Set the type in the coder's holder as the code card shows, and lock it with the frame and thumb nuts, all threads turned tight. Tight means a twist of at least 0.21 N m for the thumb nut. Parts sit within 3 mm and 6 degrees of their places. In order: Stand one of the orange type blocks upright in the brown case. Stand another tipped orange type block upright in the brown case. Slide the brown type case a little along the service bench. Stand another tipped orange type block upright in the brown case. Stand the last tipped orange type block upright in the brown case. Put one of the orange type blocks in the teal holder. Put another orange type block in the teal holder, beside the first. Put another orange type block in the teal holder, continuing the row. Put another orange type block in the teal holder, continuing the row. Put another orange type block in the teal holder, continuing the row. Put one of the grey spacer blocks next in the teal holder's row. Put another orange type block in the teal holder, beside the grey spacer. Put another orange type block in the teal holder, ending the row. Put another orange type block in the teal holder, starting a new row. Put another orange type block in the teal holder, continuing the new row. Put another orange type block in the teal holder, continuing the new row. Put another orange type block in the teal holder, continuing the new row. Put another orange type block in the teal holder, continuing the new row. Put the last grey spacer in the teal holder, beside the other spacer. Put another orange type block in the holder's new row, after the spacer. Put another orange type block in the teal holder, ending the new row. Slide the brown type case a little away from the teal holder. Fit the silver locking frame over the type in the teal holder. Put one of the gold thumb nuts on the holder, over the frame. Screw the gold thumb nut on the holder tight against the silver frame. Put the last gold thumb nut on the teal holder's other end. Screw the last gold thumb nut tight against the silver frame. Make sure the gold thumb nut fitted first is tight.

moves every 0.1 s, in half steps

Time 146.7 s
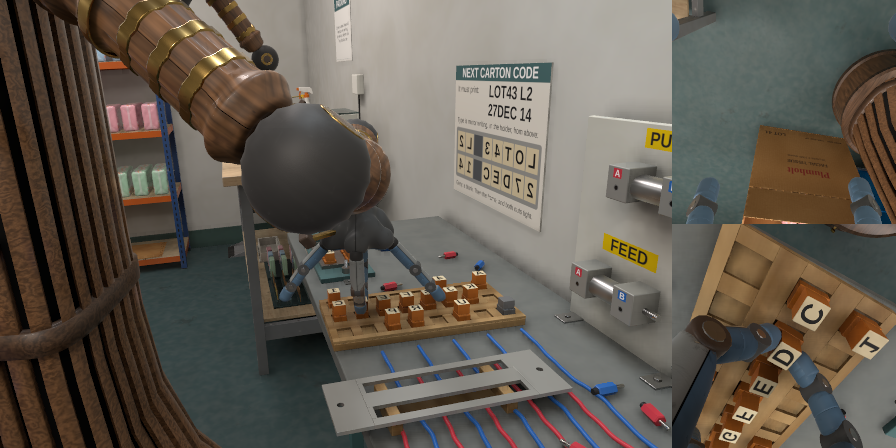C517 R505600458500600500511500599015t500483678i637500665m499518679r363500665e491520355 L447562651500600500593500463196t500610679i610500679m500390679r390500679e391407625

R496456502500502500500i492500506r508500506
R493436520500510500500i492500505r508500506
R488430541500522500500i492500505r507500505
R482452577500540500500i492500505r502500501e520528581
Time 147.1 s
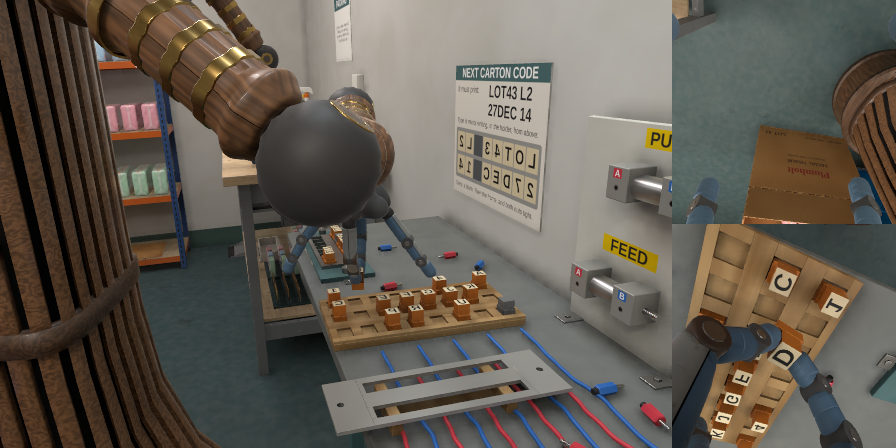C517 R504587464501600500524500597015t500483678i627500671m499518679r371500671e493519359 L447562651500600500593500463196t500610679i610500679m500390679r390500679e391407625

R474480609500556500500i491500505e514550615
R470494623500564500500e503558632
R470496623500564498500e493554634
R468498621500562498500i496500502r496500497e489542632
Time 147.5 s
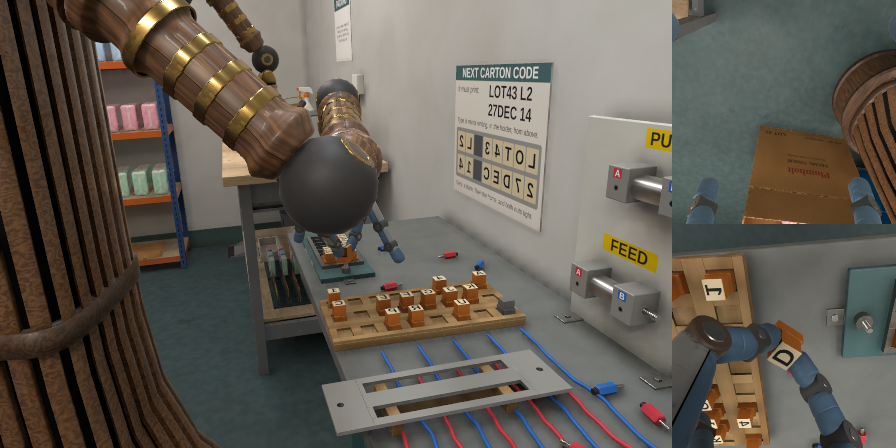C517 R498585491500600499566501575015t500483678i620500675m499518679r375500674e495531385 L447562652500600500593500463196t500610679i610500679m500390679r390500679e391407625

R468500617500562498500e512506623
R470498619502562498500e536468616
R472496623504564498500e540452618
R472496623504564498500e516470623
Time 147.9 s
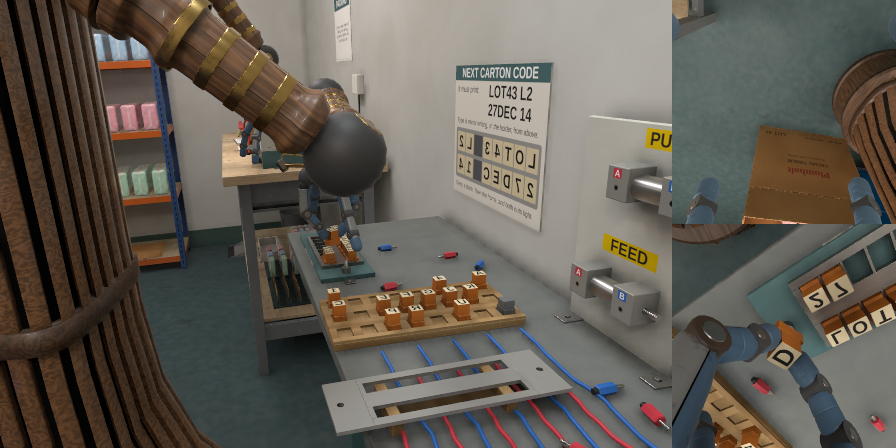C517 R492585518500600498593501535015t500483678i617500677m499518679r377500675e500527412 L447562651500600500593500463196t500610679i610500679m500390679r390500679e391407625

R472500621502562498500e488492620
R475522595504548498500e473506591
R481546561504532498500
R493552528504516498500
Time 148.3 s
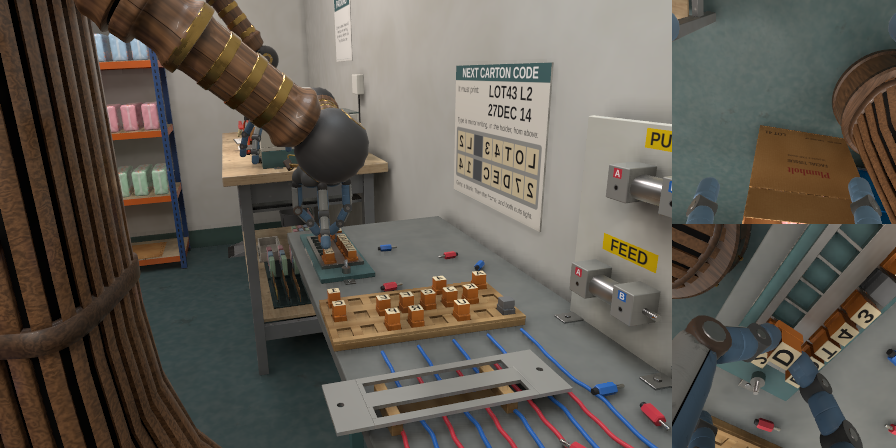C517 R488592537500600498600501504015t500483678i617500677m499518679r377500675e495527433 L446562652500600500593500463196t500610679i610500679m500390679r390500679e391406624

R498546506
R500528496
R500510498
hold
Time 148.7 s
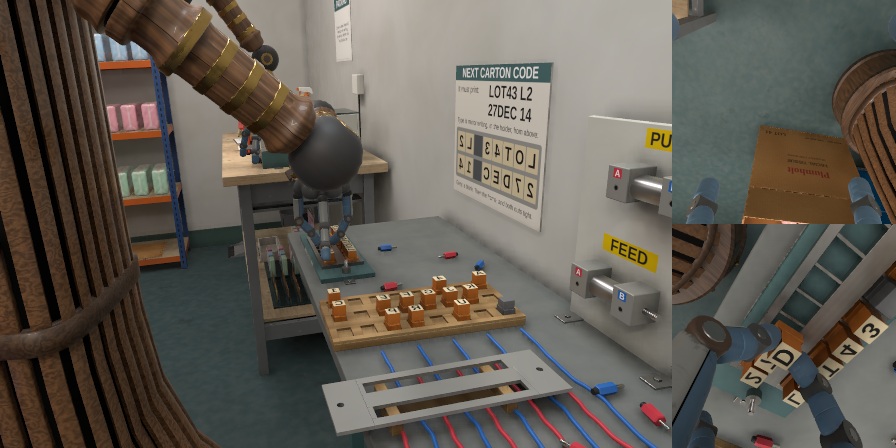C517 R488597537500600499600500503015t500483678i617500677m499518679r377500675e493529433 L447562651500600500593500463196t500610679i610500679m500390679r390500679e391406624

Ri499500500m503483491
hold
hold
R498500496
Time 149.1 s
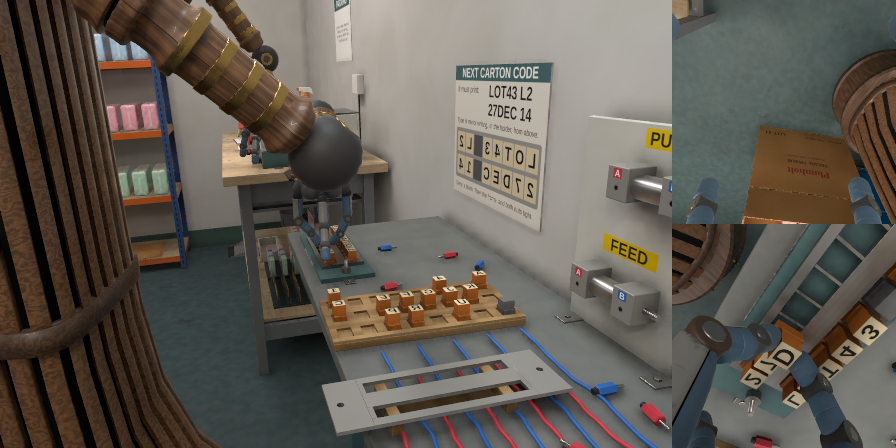C517 R488597537500600499600500504015t500483678i616500677m500518679r377500675e493529433 L447562651500600500593500463196t500610679i610500679m500390679r390500679e391406624

R498504496
R498506498
R498508498500502500500
R498510498
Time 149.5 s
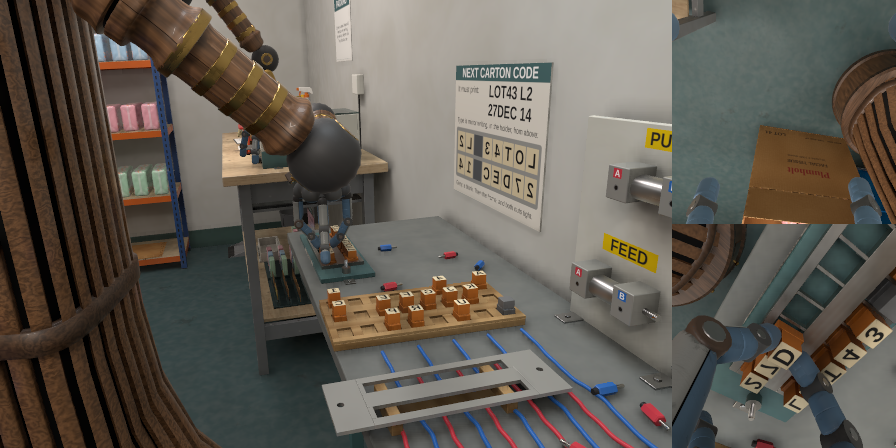C517 R488599537500600499600500503015t500483678i616500677m500518679r377500675e492530433 L447562651500600500593500463196t500610679i610500679m500390679r390500679e391406624

R498510498
R498510498
R498510498
R498508498
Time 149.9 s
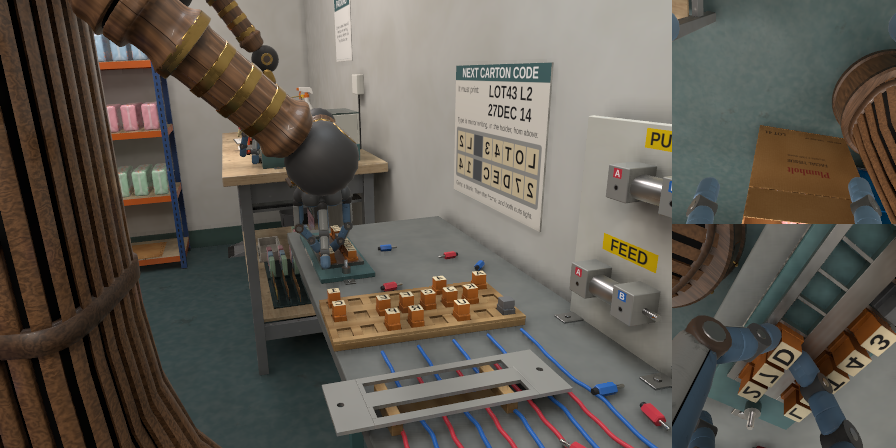C517 R488601537500600499600500503015t500483678i616500677m500518679r377500675e492531433 L447562651500600500593500463196t500610679i610500679m500390679r390500679e391406624

R498506498
hold
R498504498
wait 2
R498498498500500500500
hold
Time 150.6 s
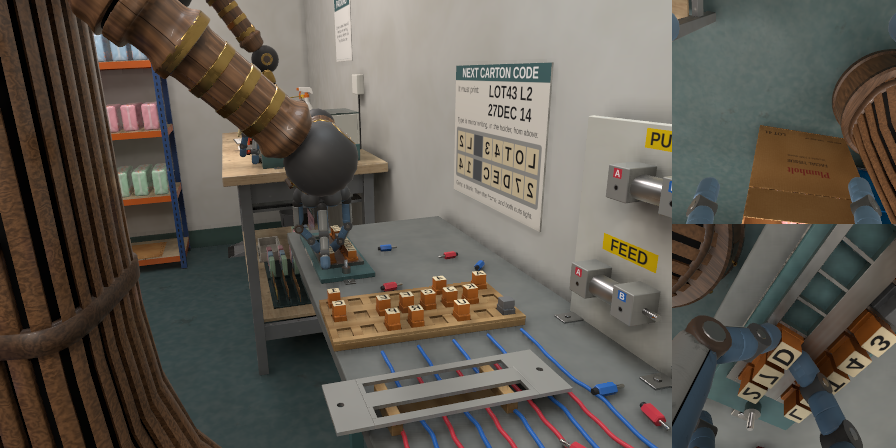C517 R488601537501600499600499503015t500483678i616500677m500518679r377500675e491531433 L447562651500600500593500463196t500610679i610500679m500390679r390500679e391407624

hold
hold
R498498498
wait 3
Rt500510494m502486492r494500497
Rt500504498m501494497r498500499
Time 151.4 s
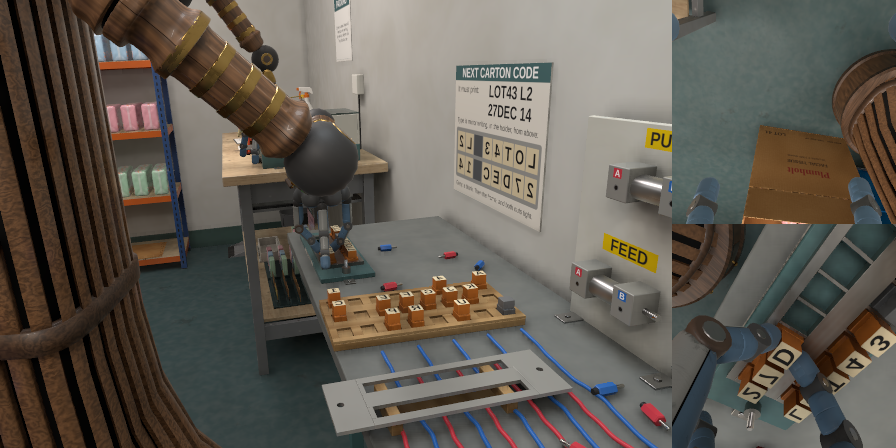C517 R488601537500600499600500503015t500483678i616500677m500518679r376500674e491531433 L447562651500600500593500463196t500610679i610500679m500390679r390500679e391406624

Rt500499500m500501500r501500500
Rt500499500m500501500
Rt500498500m500502500r502500501
Rm500502500
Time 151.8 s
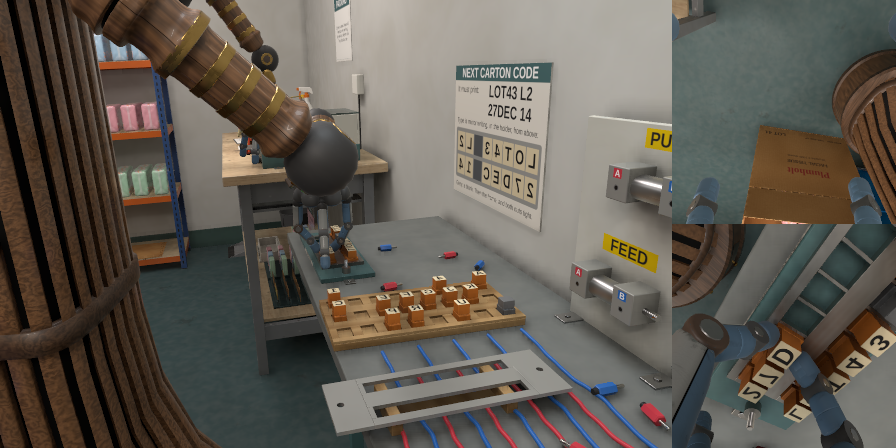C517 R488601537500600499600500503019t500481679i616500677m500519679r377500674e491531433 L447562651500600500593500463196t500610679i610500679m500390679r390500679e391406624

Rt500497500i505500497m500504500r496500498
Rm500505500r496500498
Rm500506501
hold
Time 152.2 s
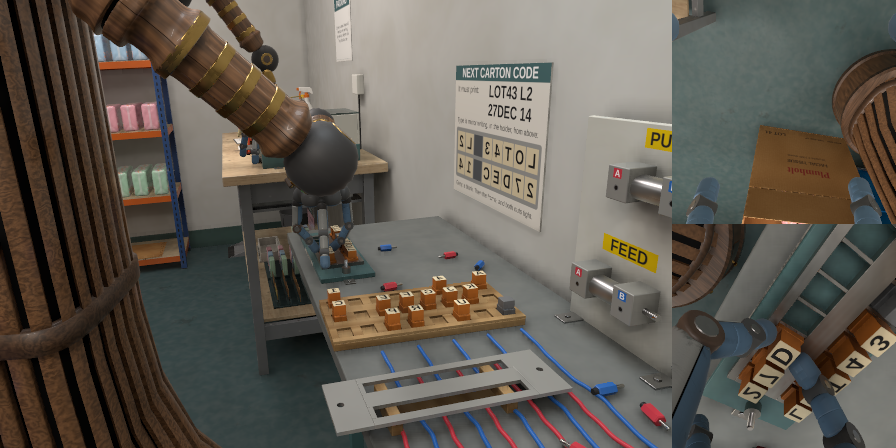C517 R488601537501600499600499503022t500478679i620500674m500520677r373500672e491531433 L447562651500600500593500463196t500610679i610500679m500390679r390500679e391406624

Ri501500500m500507502
R500488498
R500470496m500507503
R503444488500494502500i504500498m500502501r497500498
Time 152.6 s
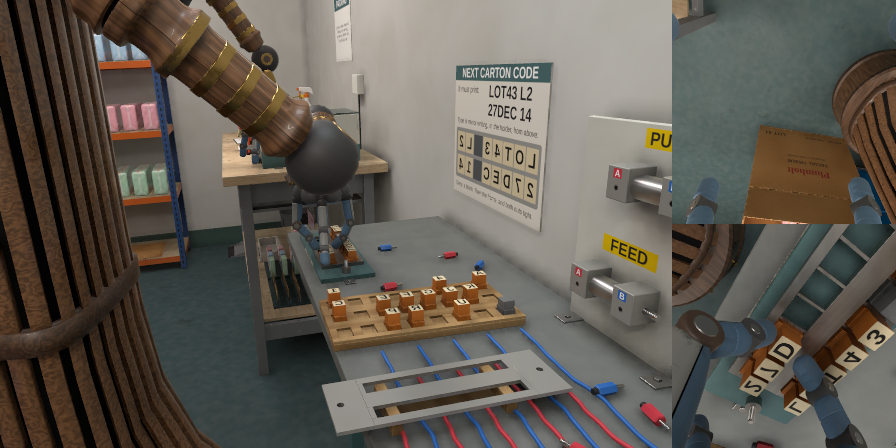C517 R488598537501600499600499503029t500478679i622500674m500526679r373500672e492531433 L447562651500600500593500463196t500610679i610500679m500390679r390500679e391407624

R507422474500486500500t500499500i514500492m500498500r491500494e529476485
R519436441500470500500i518500488m500497499r489500492e536476454
R531468405500452502500i516500489r492500494e534482418
R540490386498442502500i511500491r489500491e531484397
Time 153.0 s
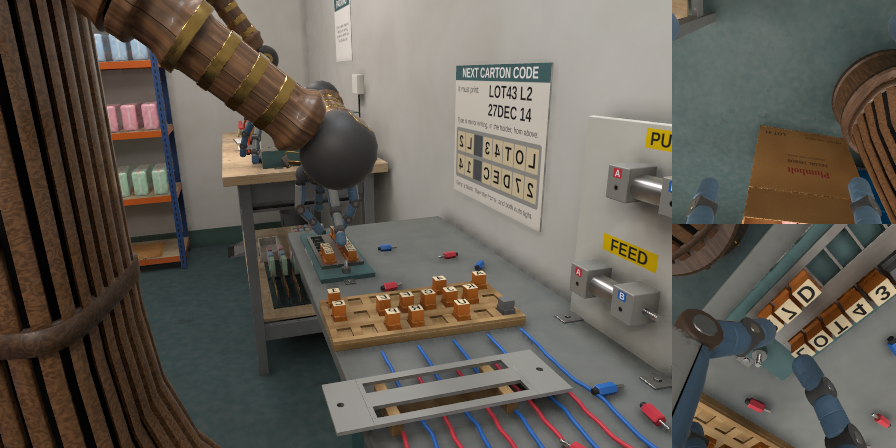C517 R492586525501600500597499525028t500477679i639500664m500524679r365500667e499527421 L447562651500600500593500463196t500610679i610500679m500390679r390500679e391406624

R542498382498440500500i507500495e527480393
R542498382498438500500r491500492e526474391
R540500382498438502500i502500498r495500496e522466391
R540500382496440502500i501500499r495500496e518458391
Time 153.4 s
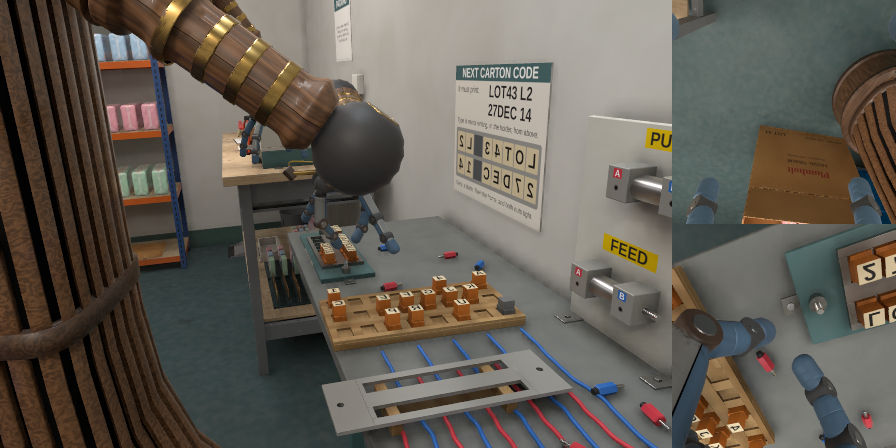C517 R502586499501600501575498566028t500477679i645500658m500524679r358500661e504522394 L447562651500600500593500463196t500610679i610500679m500390679r390500679e391407624

R540500382496440502500r495500496e513452393
R542500382498438502500e509446392
R542500382498440500500e503442394
R538508390498444500500
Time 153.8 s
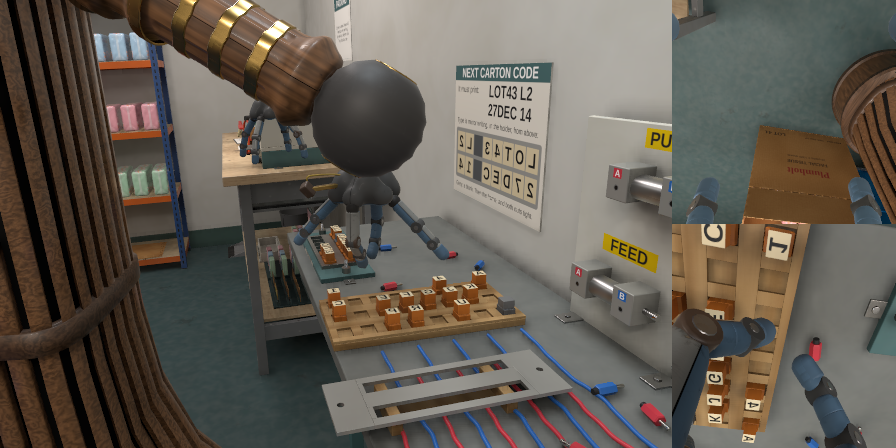C517 R511586474501600501537499593028t500477679i646500658m500524679r354500658e505510369 L447562651500600500593500463196t500610679i610500679m500390679r390500679e390407624

R531520403498450502500
R519530437498468502500
R509534472500486500500
R502524492
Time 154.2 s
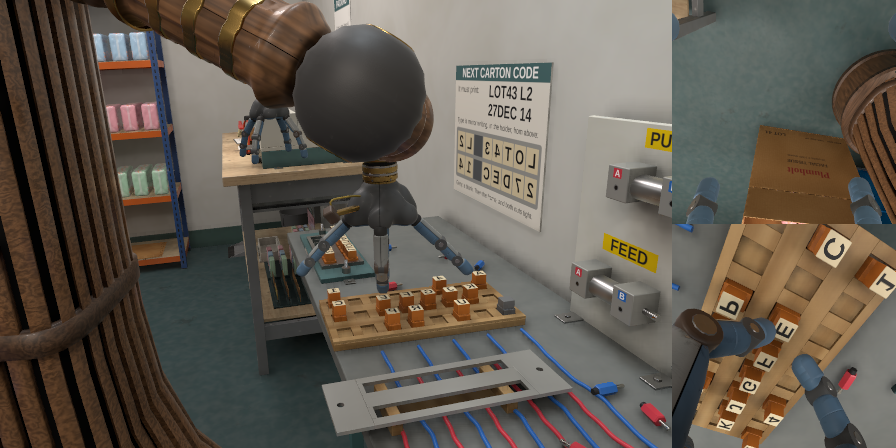C517 R516592460501600501511499599028t500477679i646500657m500524679r354500657e502506357 L446562651500600500593500463196t500610679i610500679m500390679r390500679e390407625

hold
R498500498
hold
hold
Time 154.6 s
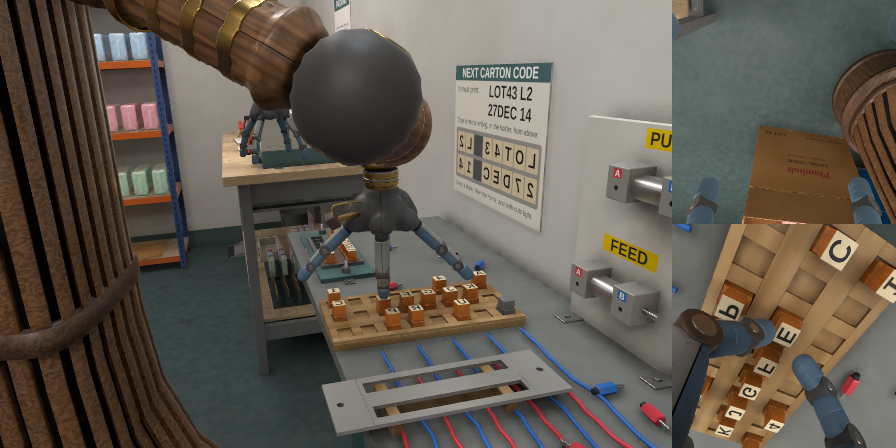C517 R516593459501600500511499599028t500477679i646500657m500524679r354500657e502506357 L447562651500600500593500463196t500610679i610500679m500390679r390500679e391407625

R496510500
R496524500498500500500
R498532500
R498532498500502500500t500502500m500498500
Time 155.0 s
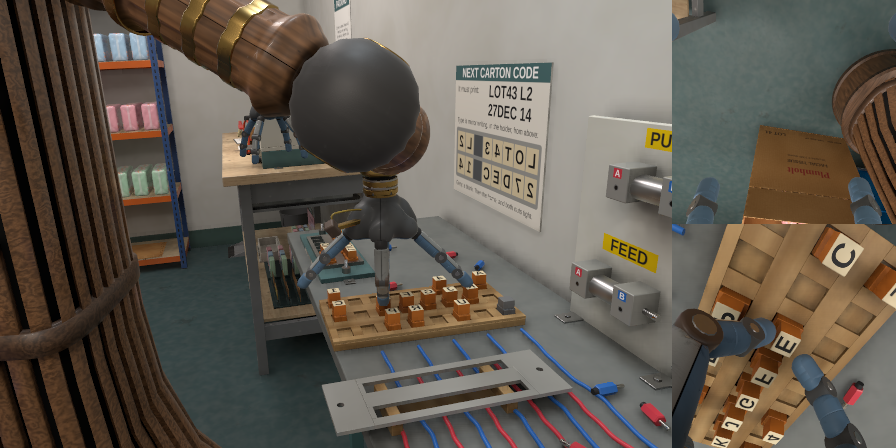C517 R516598460501600499511501599028t500477679i646500657m500524679r354500657e501508358 L447562651500600500593500463196t500610679i610500679m500390679r390500679e391407625

R496520498t500505500m500495500
R496506498500500500500t500505500
Rt500505500m500495500
Rt500501500m500499500
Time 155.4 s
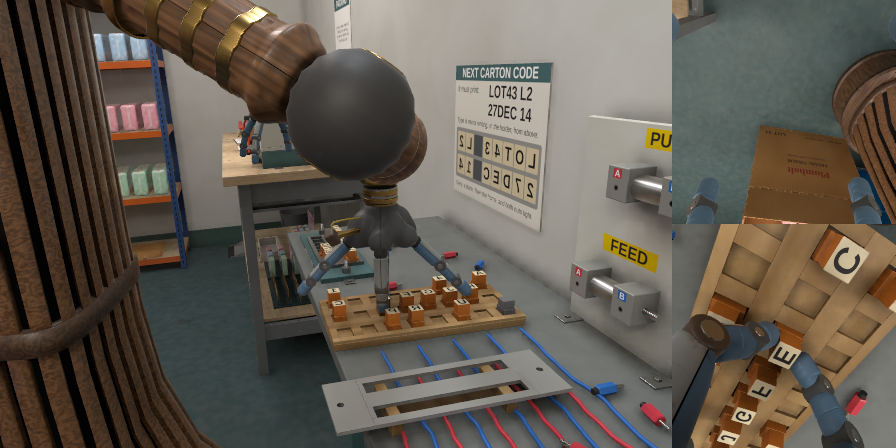C517 R516601460500600499512501599019t500481679i646500657m500520680r354500657e501510359 L447562651500600500593500463196t500610679i610500679m500390679r390500679e391407625

Rt500504497i498500502m500493496r502500502
Rt500509494i493500506m500486492r507500506
Rt500512493i492500506m501482490
R498498498i492500506r508500506e506494504
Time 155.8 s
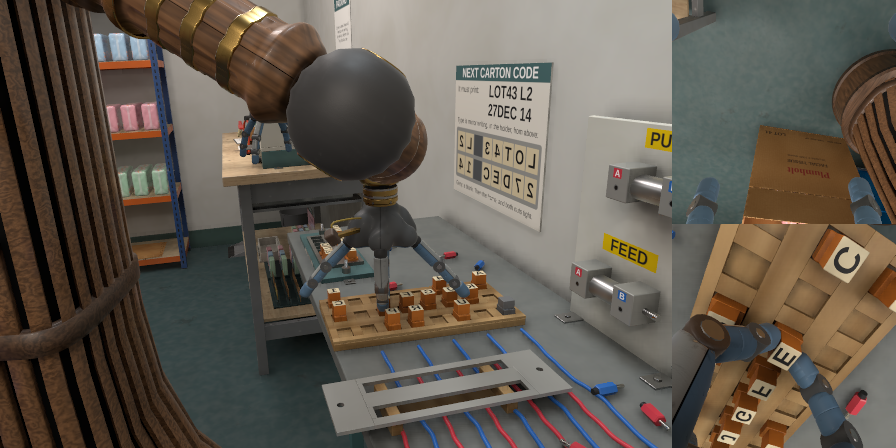C517 R516601460500600499512501599016t500483678i640500662m499518678r359500662e501510359 L447562651500600500593500463196t500610679i610500679m500390679r390500679e391407625

R498480498i492500506r508500506e510486501
R498456500i492500505r508500506
R491438518500510500500i492500505m502484491r508500505
R482428545500524500500i492500505r508500505
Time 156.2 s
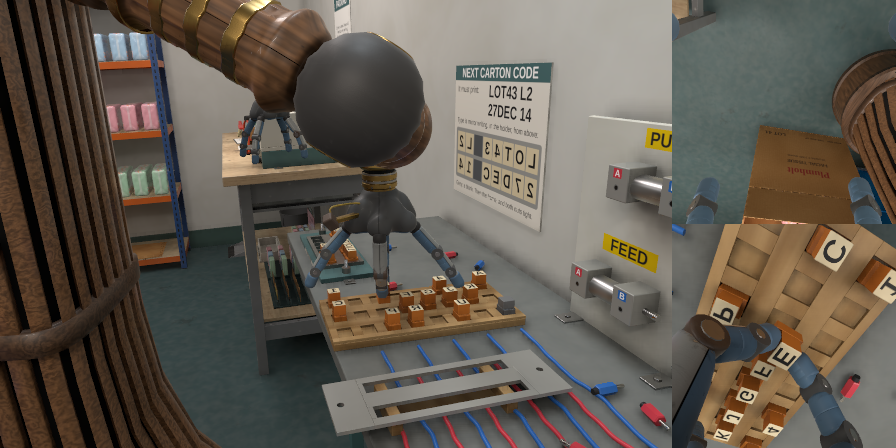C517 R515592461500600500515500599015t500483678i630500669m499518678r368500669e503507359 L447562651500600500593500463196t500610679i610500679m500390679r390500679e391407624

R470448581500540502500i492500505r508500505e522520573
R460478610500554500500i492500505r508500505e517542607
R454496626500560500500i491500504r508500504e508556627
R451498628500562500500e499554630
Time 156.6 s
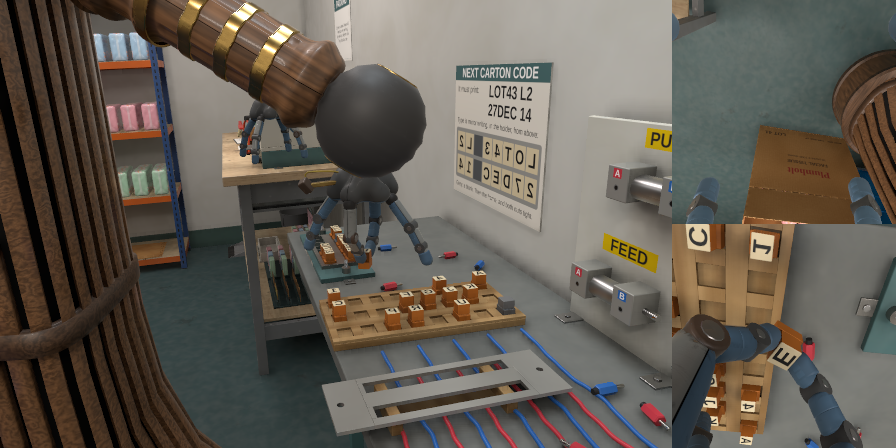C517 R508585484499600499550501587015t500483678i621500675m499518678r378500675e506514380 L447562651500600500593500463196t500610679i610500679m500390679r390500679e391407625

R452498626500562500500i495500502e491548630
R452496624500562498500r504500502e485538629
R452498624502562498500e479532629
R452498626502562498500e475524629
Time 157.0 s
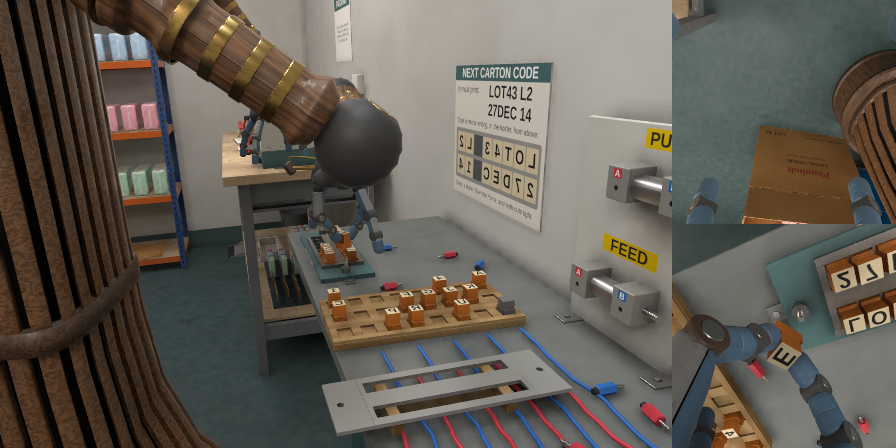C517 R498585512499600499585502553015t500483678i616500677m499518678r383500677e503523409 L447562651500600500593500463196t500610679i610500679m500390679r390500679e391407624

R452498626502560498500e471514629
R454500624502560496500e484486625
R461518602504550496500e487482599
R472540575504536498500e477498569
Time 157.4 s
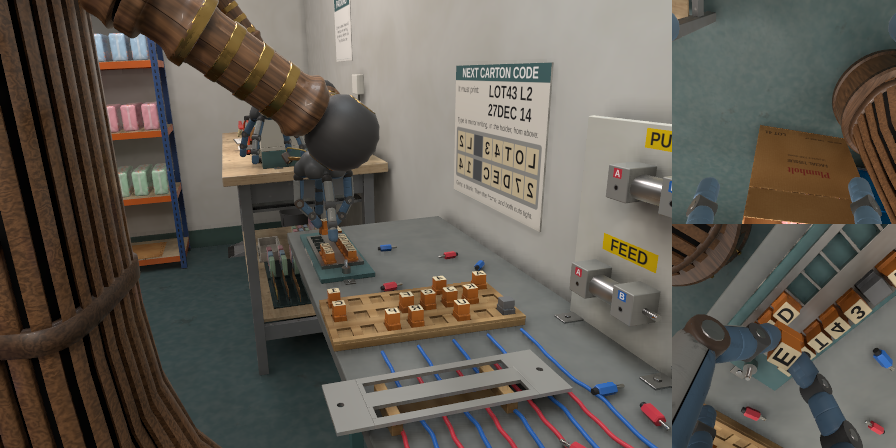C517 R488587538499600498599501512015t500483678i616500677m499518678r385500677e499522435 L447562652500600500593500463196t500610679i610500679m500390679r390500679e391407624

R484550537504520500500e474512537
R494548510e484516509
R500532498504500498500
R500512498
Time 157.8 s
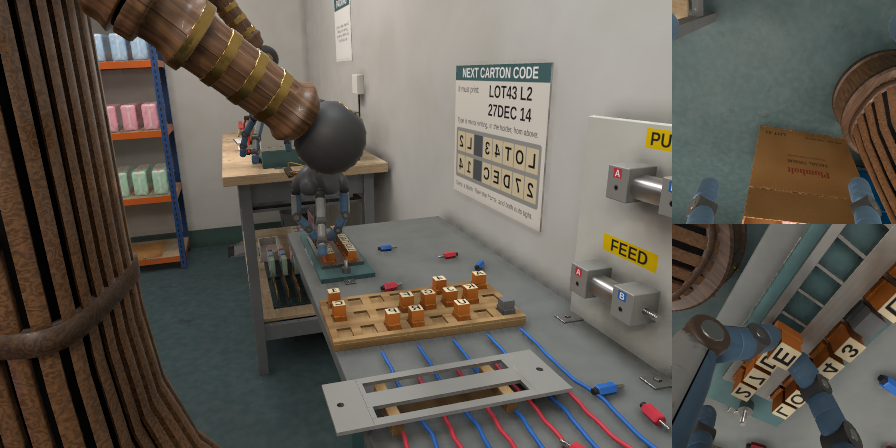C517 R486597543499600499600501503015t500483678i616500677m499518678r385500677e495525439 L447562651500600500593500463196t500610679i610500679m500390679r390500679e391406624

R498502500
hold
Rm503484491
hold
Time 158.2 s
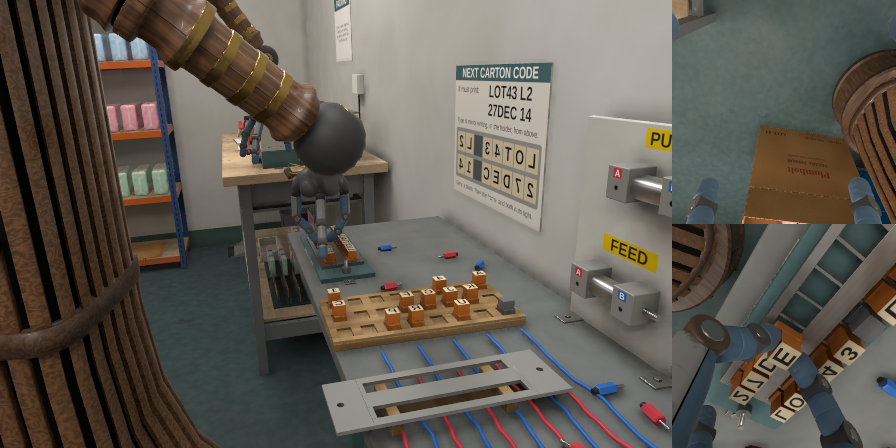C517 R486597543499600500600501503015t500483678i616500677m499518678r385500677e495525439 L446562651500600500593500463196t500610679i610500679m500390679r390500679e391407624

hold
R500502498
R500506498
R498508498500502500500
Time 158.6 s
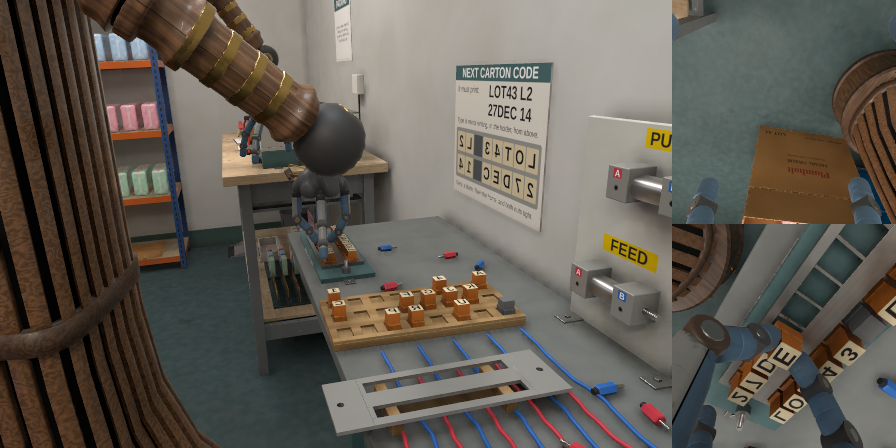C517 R487598543499600500600501503015t500483678i616500677m499518678r385500677e495525439 L447562651500600500593500463196t500610679i610500679m500390679r390500679e391406624

R498510498
R498510498
R500510498
R500510498
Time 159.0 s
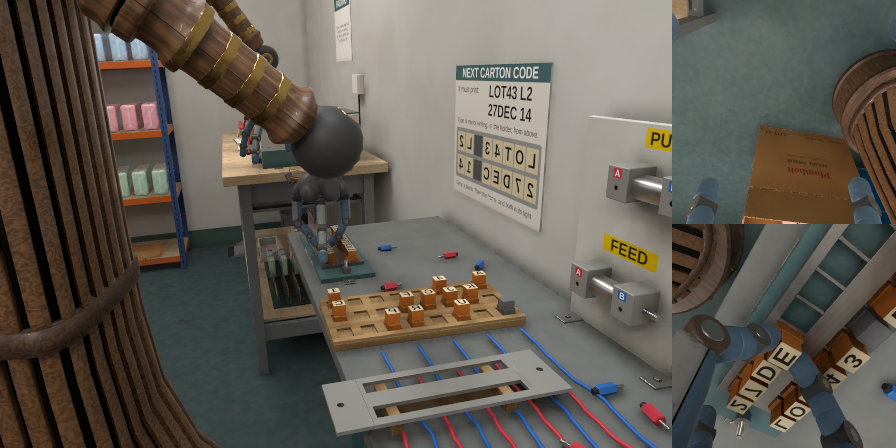C517 R487601543499600499600501502015t500483678i616500677m499518678r385500677e494526439 L447562651500600500593500463196t500610679i610500679m500390679r390500679e391406624

R498510498
hold
R498498498
hold
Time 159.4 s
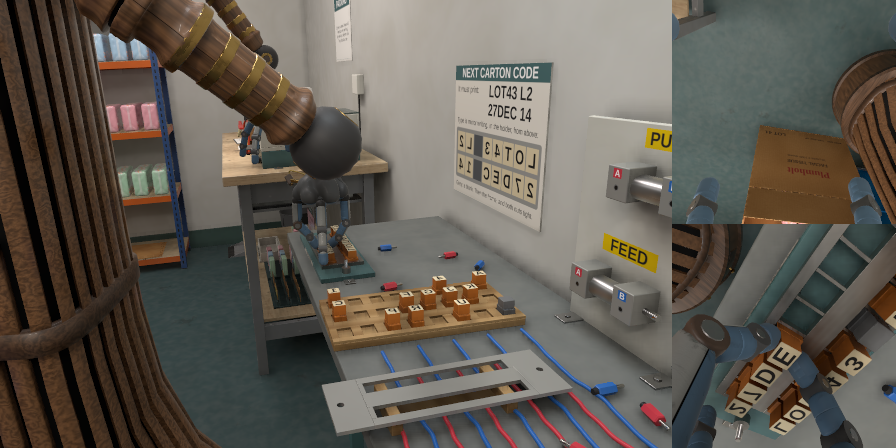C517 R487601543500600500600500502015t500483678i616500677m499518678r385500677e493527439 L446562651500600500593500463196t500610679i610500679m500390679r390500679e391407624

hold
hold
hold
hold
R496492498
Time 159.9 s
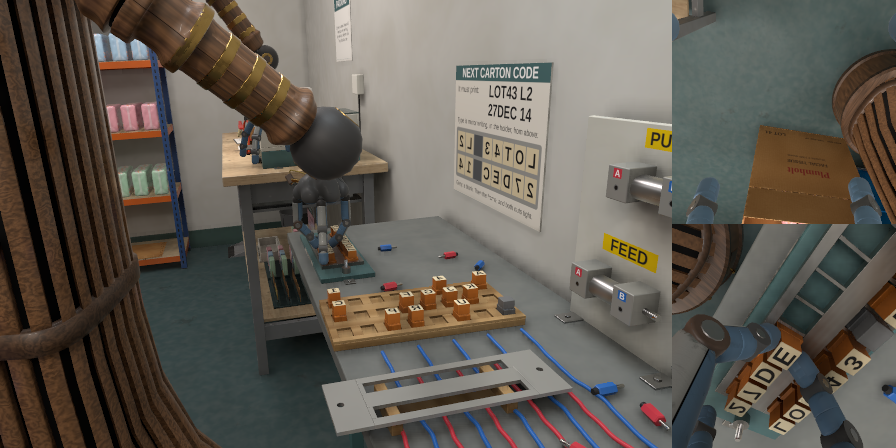C517 R487601543499600500600501502015t500483678i616500677m499518678r385500677e493527439 L447562651500600500593500463196t500610679i610500679m500390679r390500679e391406624

R496484498502500498500
R498480498
R498484498
R498490498
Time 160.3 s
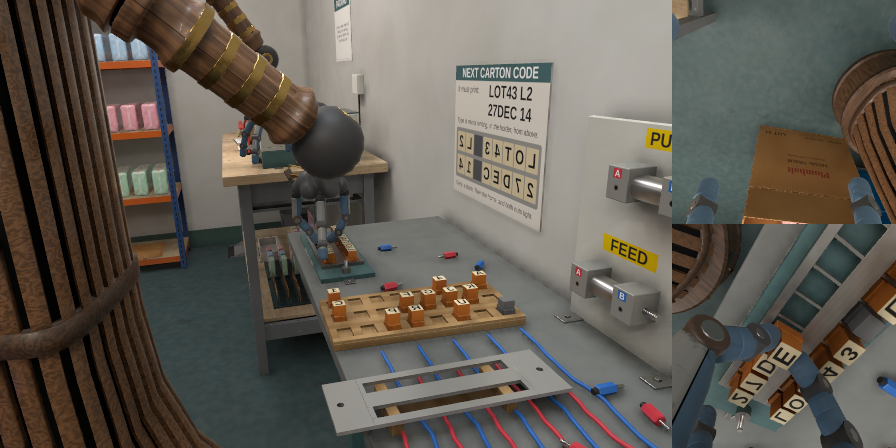C517 R487598543500600501600500502015t500483678i616500677m499518678r385500677e494526439 L447562651500600500593500463196t500610679i610500679m500390679r390500679e391406624

hold
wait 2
R498502498
R498508498500502500500
R498510498
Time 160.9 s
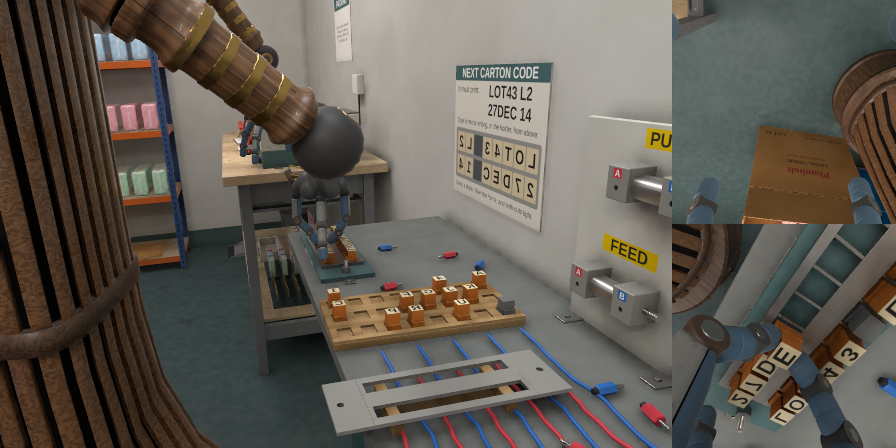C517 R487599543500600500600500501015t500483678i616500677m499518678r385500677e494527439 L447562651500600500593500463196t500610679i610500679m500390679r390500679e391406624

R498508498
R498510498
R498510498
R498510498
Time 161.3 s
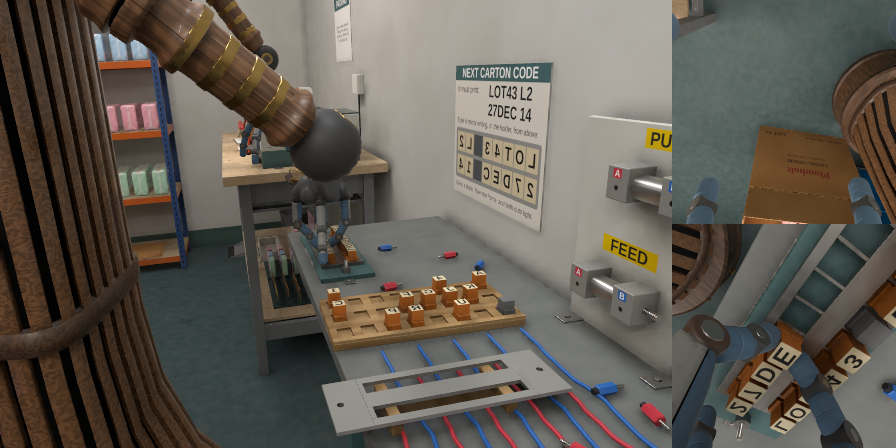C517 R487601543500600500600500501015t500483678i616500677m499518678r385500677e493527439 L447562651500600500593500463196t500610679i610500679m500390679r390500679e391406624

R498508498
R498498498
Rt499511494m504485491
hold
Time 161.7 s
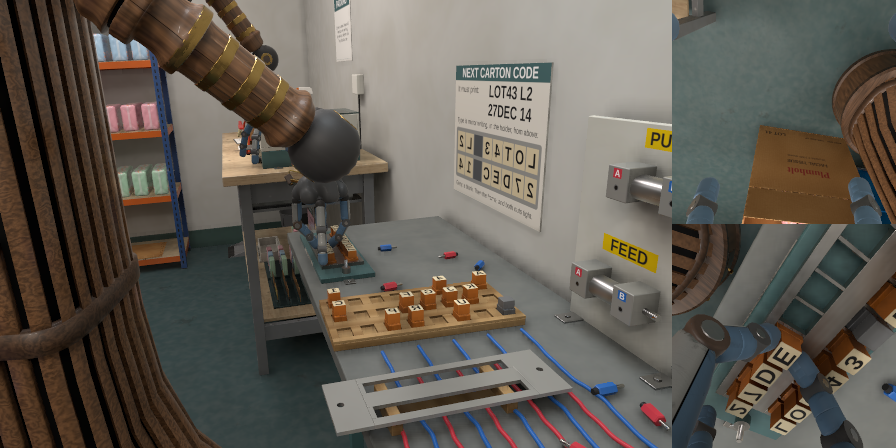C517 R487601543500600500600500501015t500483678i616500677m500518678r385500677e493528439 L446562651500600500593500463196t500610679i610500679m500390679r390500679e391407624

hold
hold
hold
R498490498
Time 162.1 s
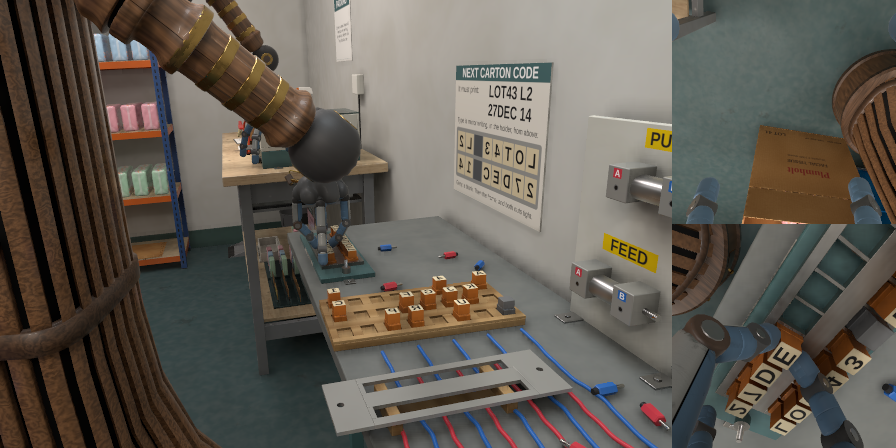C517 R487601543500600500600500501015t500483678i616500677m500518678r385500677e493528439 L447562651500600500593500463196t500610679i610500679m500390679r390500679e391407624

R498484498
R498482498
R498482498
R498488498
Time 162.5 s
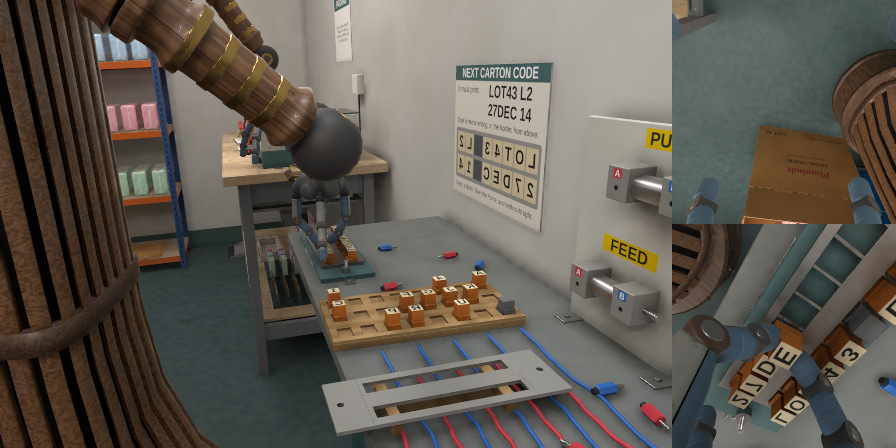C517 R487598543500600500600500501016t500483678i616500677m501518678r385500677e493527439 L447562651500600500593500463196t500610679i610500679m500390679r390500679e391407624

hold
R498498498
Rt499511494m501484491
hold
R498502498500506500500
